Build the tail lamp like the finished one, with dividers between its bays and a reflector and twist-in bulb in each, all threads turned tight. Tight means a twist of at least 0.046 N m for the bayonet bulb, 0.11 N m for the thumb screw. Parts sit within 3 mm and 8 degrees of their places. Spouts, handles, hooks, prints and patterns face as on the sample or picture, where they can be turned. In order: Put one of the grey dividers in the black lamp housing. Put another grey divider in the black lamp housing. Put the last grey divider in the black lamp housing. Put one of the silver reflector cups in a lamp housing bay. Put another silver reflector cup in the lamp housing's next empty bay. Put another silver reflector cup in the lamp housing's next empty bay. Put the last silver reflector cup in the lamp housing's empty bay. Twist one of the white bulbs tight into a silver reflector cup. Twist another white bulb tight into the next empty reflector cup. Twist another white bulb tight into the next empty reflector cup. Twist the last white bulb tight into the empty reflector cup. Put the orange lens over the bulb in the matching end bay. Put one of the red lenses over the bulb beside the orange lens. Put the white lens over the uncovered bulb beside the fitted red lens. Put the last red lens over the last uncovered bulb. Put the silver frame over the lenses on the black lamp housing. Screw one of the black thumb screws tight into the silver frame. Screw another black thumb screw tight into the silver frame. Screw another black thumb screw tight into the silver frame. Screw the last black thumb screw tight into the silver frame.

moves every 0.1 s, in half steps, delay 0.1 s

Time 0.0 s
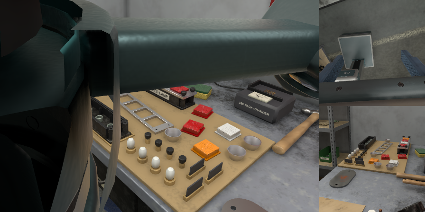C529 R491542257500600501552501414110e406463261

hold
B504500501
B513500505
B526500510
B539501516
B550501520
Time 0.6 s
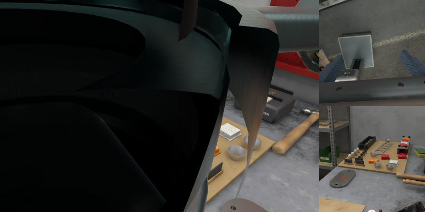C529 R498542264500600501554501416110e413463267

B559501523
B564501524
B567502526
B567502527
R499500502 B565502524
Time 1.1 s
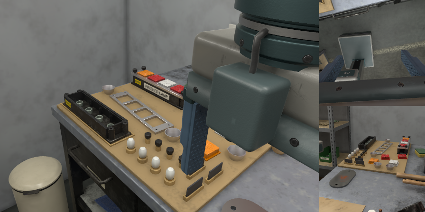C529 R524542293500600501561501421110e439463288

B560501521
B551501518
B540501515
R498498496 B528501511
B515500505
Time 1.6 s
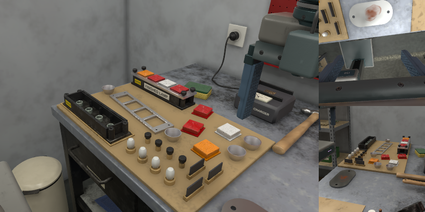C529 R542542317500600500566501425110e457463306

hold
hold
hold
hold
hold
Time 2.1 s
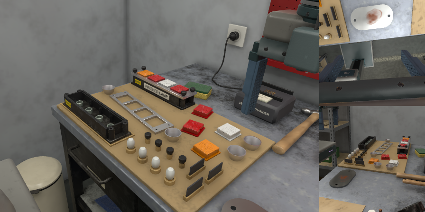C529 R543542317500600501566501425110e458463306

hold
R491508511500500500460
R481520528500500500460
R464536550500498500460
R453550568500498500460
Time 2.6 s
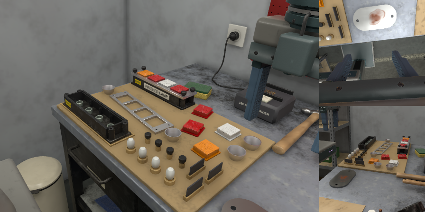C529 R540544320500600501566501425069e457463307

R447564575500496500460
R448574574500496500478
R453584565
R459592557
R469600544
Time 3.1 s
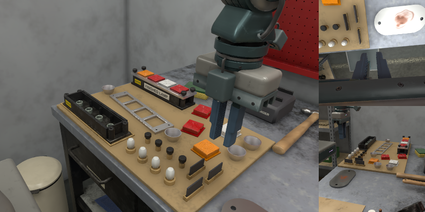C529 R528563338500600500568500426016e455462309

R480598530
R489580514
R495554506501498498500
R499526502
hold
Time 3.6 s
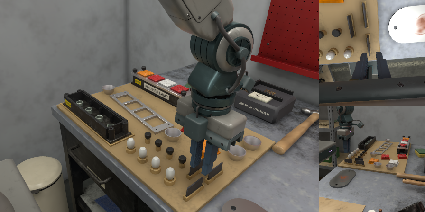C529 R524583344500600500568500427016e466465314

hold
hold
R498512503
R495528506
R496546509
R496554509500498500500
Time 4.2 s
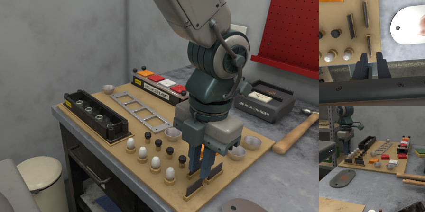C529 R523586344500600500568500427016e467466315

R498550506
R499536502
R500518500
hold
hold
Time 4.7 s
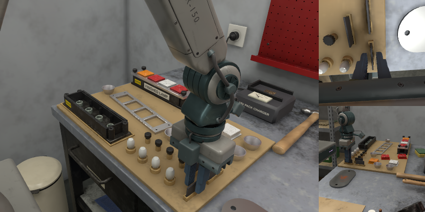C529 R523596345500600500569500428016e474469319

R500500500500500500484
hold
hold
hold
R500496500
R500482500
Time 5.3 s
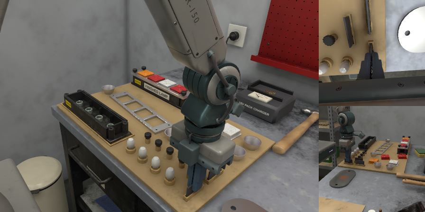C529 R523596345500600500569500428002e474469319

R498466503
R484444518
R464432538499500502500
R441446561498500503500
R427472575
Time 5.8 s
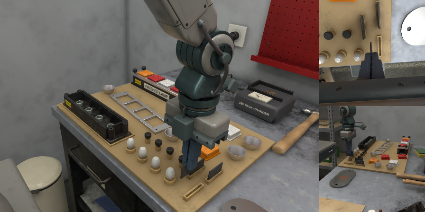C529 R518584350500600500569500427002e466466317

R422492582498500503500
R420498585498500503500
R420500585
R420502585498500503500
R420500585
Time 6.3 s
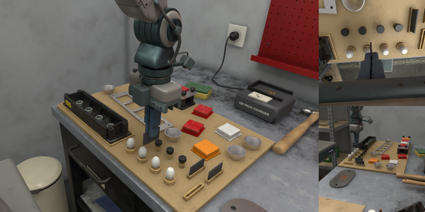C529 R498582372498600497569499427002e459465321

R421500586499502504500
R420500585
R420500585498500503500
R420500585
R420500585499500502500
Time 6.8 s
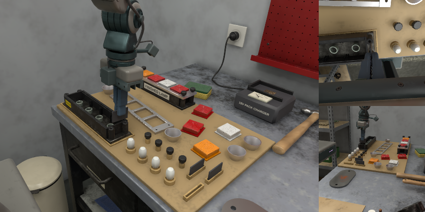C529 R477582393496600495568499427002e458467331

R421502583500500503500
R420502582499500504500e505524556
R420502585
R424502583498500503500
R431504570
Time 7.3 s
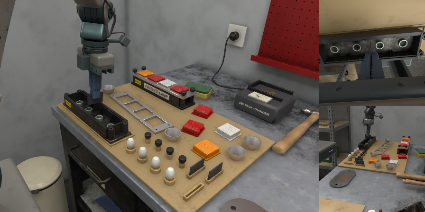C529 R457582415494600494568500427002e458472345

R446508557
R469510534
R487510513
hold
hold
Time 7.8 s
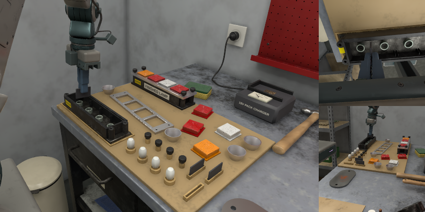C529 R447584425493599493568500427002e456478356

R503500500
hold
R500500500
hold
R498502499
R498508496
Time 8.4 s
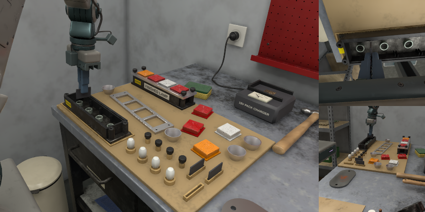C529 R447584425493600493568500427002e456478356

R499512494
R500514497
R502510501
R503504502
R503502502
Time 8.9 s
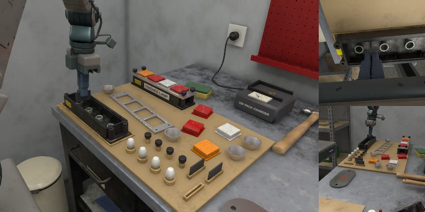C529 R447587424493599493568500427002e457479356

R502506501505500496500
R500510500509500492500
R498512499511500489500
R500516497509502489500
R500520497
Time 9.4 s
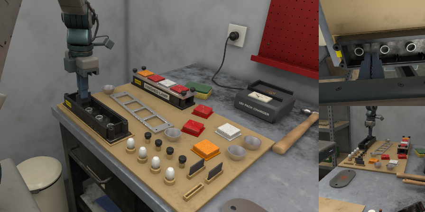C529 R447589424498600498568500427002e454478356

R500520500501500498500
R500520500
R500516500
R500512500
hold
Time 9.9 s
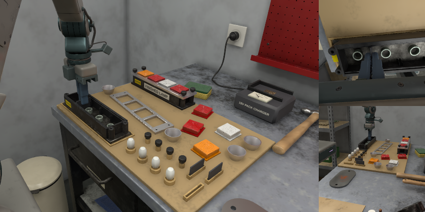C529 R447594424500600500568500427002e454479357

hold
R500504500500500500512
hold
hold
hold
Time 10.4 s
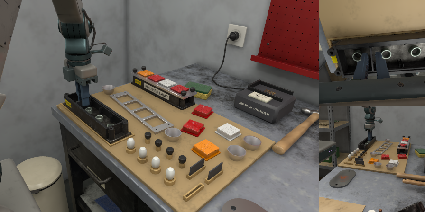C529 R447595424500600500568500427014e453479358

R498490499
R500474500
R505448496
R513422490
R533422473
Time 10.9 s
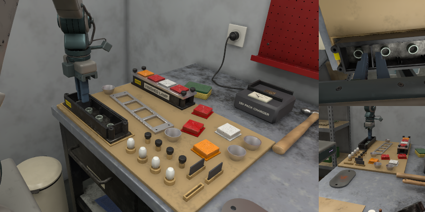C529 R447589424500600500568500427014e453477355

R562450449
R585480432499500502503
R593494425
R594498423
R594500423
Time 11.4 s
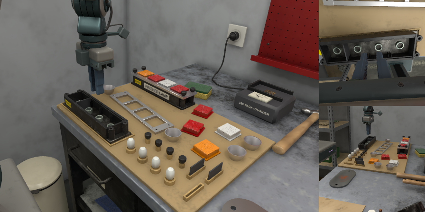C529 R463578411499600500568500427017e455469340

R593500425
R593500425
R593500425
R593500425
R594500423
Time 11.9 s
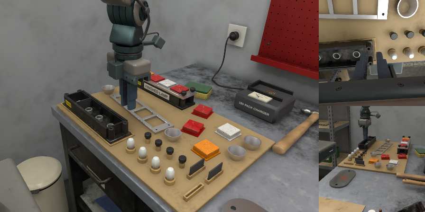C529 R487578392499600500568501427017e458466329

R592500422
R591500424
R593500425
R592506427
R592516427
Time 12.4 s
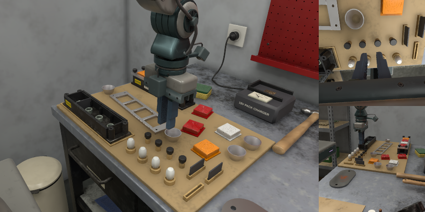C529 R510578373499600500568501427017e463466322

R573534440
R545554464
R517556485
R504538495
R501514498
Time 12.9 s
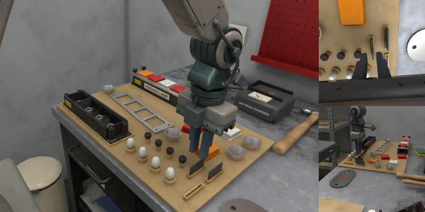C529 R526588360499600500568501427017e474469323

hold
R499500502
hold
hold
R499512502
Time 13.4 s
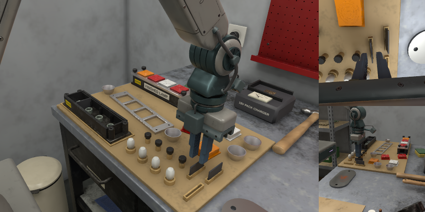C529 R526590360500600500568500427017e475470324

R499524502
R499532502
R500530500
R498518499
hold
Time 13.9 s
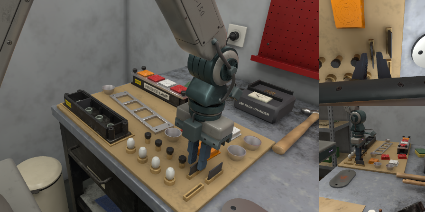C529 R526595360499600500568500427017e478472326

hold
R500500500500500500483
hold
hold
hold
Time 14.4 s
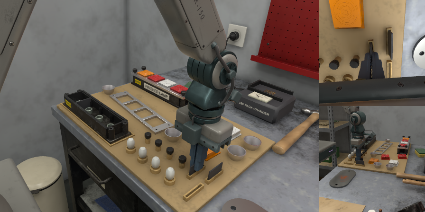C529 R526596360500600500568500427002e478472326

R500496500
R500482500
R496464505
R479444517
R459432534
R433446552497500500500
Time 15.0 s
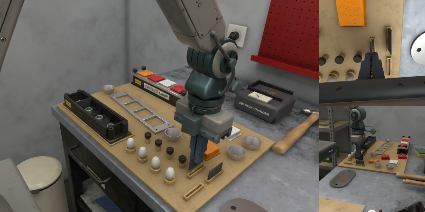C529 R524590361500600500568500427002e474470324

R416472564496500502500
R408492571496500505500
R408498573
R407500572498500503500
R407502572498500503500
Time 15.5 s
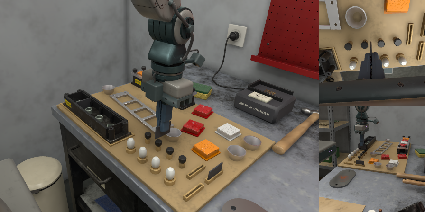C529 R504582377498600498568500427002e463467326

R408502573496500505500
R408500573e496510532
R407500572499500504500
R408500571499500504500
R407500572
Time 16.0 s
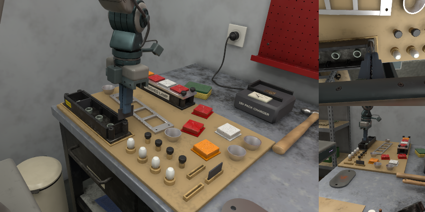C529 R480582396496600495568499427002e460468334

R410502572498500503500
R420506562498500503500
R436510547
R462510529
R486508512
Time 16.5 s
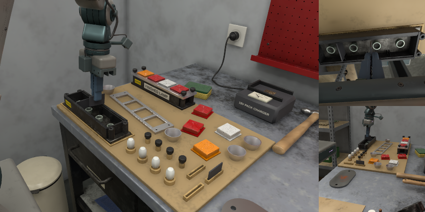C529 R458584413493599493568499427002e457473347

hold
hold
hold
R500500500
R500502500
R498506499
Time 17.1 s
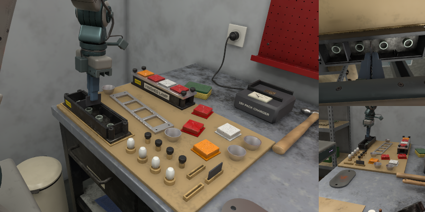C529 R457584414493600493568500427002e457473347

R498510499499500502500
R500512500
R502510501
R502506501
R503504502501500498500
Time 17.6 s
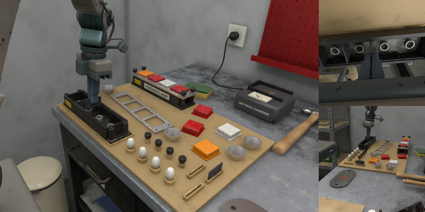C529 R457587414492599493568500427002e458474349

R503506502504500495500
R502508501508500493500
R500512500510500490500
R501514498511500489500
R500518500
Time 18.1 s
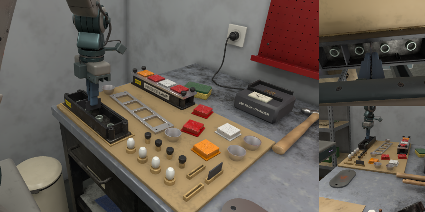C529 R457589414496600496568500427002e456474348

R502522501502500497500
R502522501
R502518501
R500512500
R502508501
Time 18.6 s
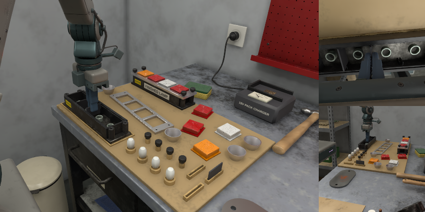C529 R457593413500600500568500427002e456474350

hold
R500504500
hold
hold
R500504500500500500512
hold
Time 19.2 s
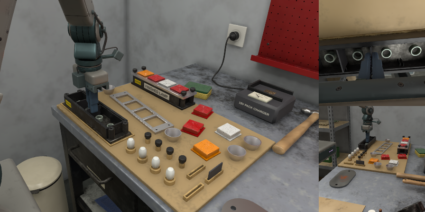C529 R457594413500600500568500427002e456475350

hold
hold
R500490500
R500474500
R505448496
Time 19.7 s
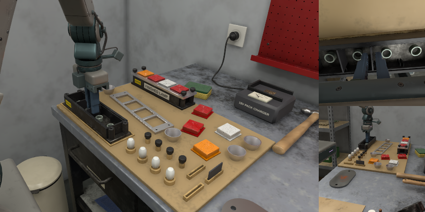C529 R457594414500600500568500427014e456475350

R514420488
R534414476
R560430458
R582458442500500500503
R594482433
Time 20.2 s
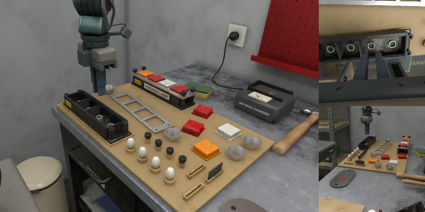C529 R465576407500600500568500427014e454468338

R596496430
R595500432
R595500432
R595500432
R595500432
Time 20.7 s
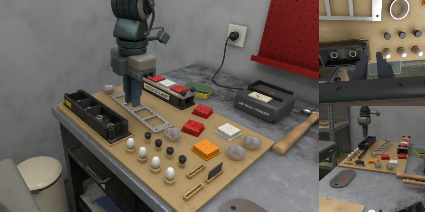C529 R490575390500600500568500427017e456465327

R595500432
R595500432
R596500430
R595500432
R594502431
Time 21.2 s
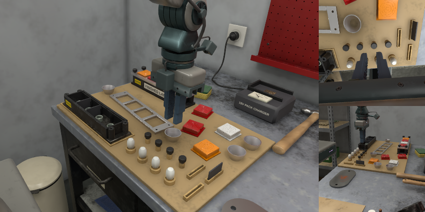C529 R514575372500600500568501427017e462466323

R591514434
R585538439
R565558454
R538568474
R516556489498500499500
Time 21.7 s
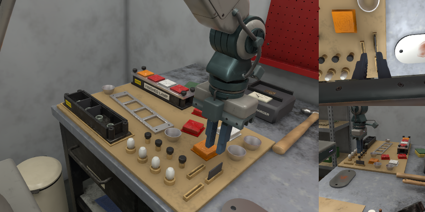C529 R534583358499600500568501427017e474470322

R504534495
R501514498
hold
hold
R499500502
hold
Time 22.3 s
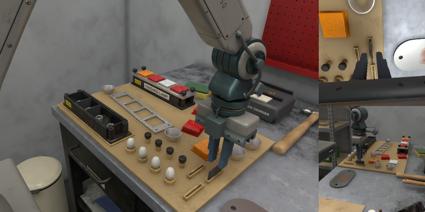C529 R536590357500600500568500427017e479472324

R499506502
R500518500
R500528500
R500530500
R499524502
